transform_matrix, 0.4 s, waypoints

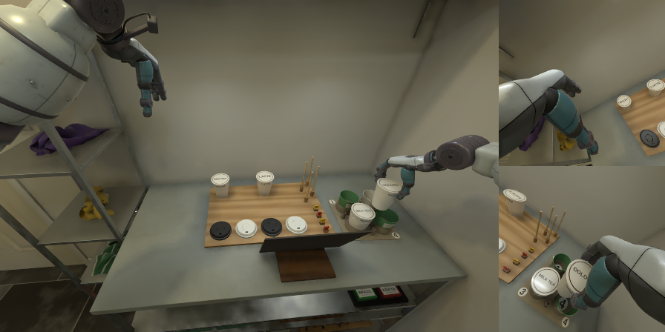R 640 -615 241, 0 -1 -100, 100 5 0, 78, tips 21 8 153, 34 107 154, 9 107 155. L 743 196 562, 0 0 -100, -100 0 0, 119, tips 22 14 152, 30 -130 154, 6 -130 154. Base. Camera 140 -11 746, 81 -10 -58, -12 -99 0
right matrix: -0.048 0.999 0.002 0.640 0.999 0.048 -0.006 -0.615 -0.006 0.002 -1.000 0.241; gripper: 0.078; thumb: 0.021 0.008 0.153; index: 0.034 0.107 0.154; middle: 0.009 0.107 0.155
left matrix: 0.000 -1.000 -0.001 0.743 -1.000 0.000 0.003 0.196 -0.003 0.001 -1.000 0.562; gripper: 0.119; thumb: 0.022 0.014 0.152; index: 0.030 -0.130 0.154; middle: 0.006 -0.130 0.154
base: 0.000 0.000 0.000

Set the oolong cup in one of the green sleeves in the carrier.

right matrix: -0.040 0.999 0.001 0.624 0.999 0.040 -0.014 -0.659 -0.015 0.001 -1.000 0.210; gripper: 0.063; thumb: 0.021 0.018 0.153; index: 0.033 0.102 0.154; middle: 0.009 0.101 0.154
left matrix: 0.000 -1.000 -0.001 0.743 -1.000 0.000 0.004 0.196 -0.003 0.001 -1.000 0.562
